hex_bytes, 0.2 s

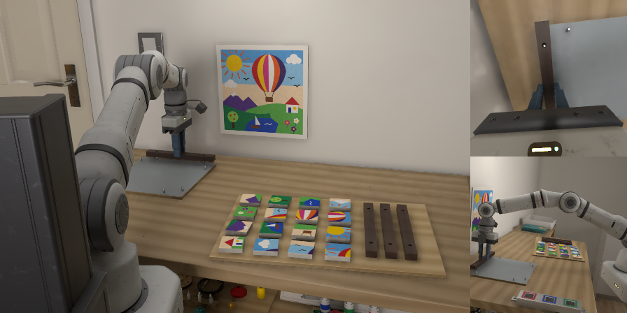R -191 519 1485, -1 100 -1, -34 -1 -94, 21. Base. Camera 561, -1 34 94, 100 4 0

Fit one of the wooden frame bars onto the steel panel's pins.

8007FC834800800800E4F800800800
